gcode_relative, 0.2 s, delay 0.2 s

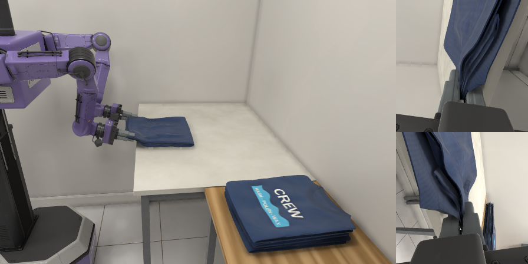R 508 -76 44, 97 -1 -26, 26 0 97, 9. L 511 146 44, 97 -2 -26, -26 0 -97, 11. Base. Camera 586 -1245 638, 17 88 -44, 98 -16 6

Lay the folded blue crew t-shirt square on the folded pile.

T1 G91 G1 X10.0 Y-1.3 Z31.3 A0.1 B7.7 C-0.4 S4.4
T2 G91 G1 X9.5 Y0.3 Z31.5 A0.1 B8.2 C0.2 S6.0
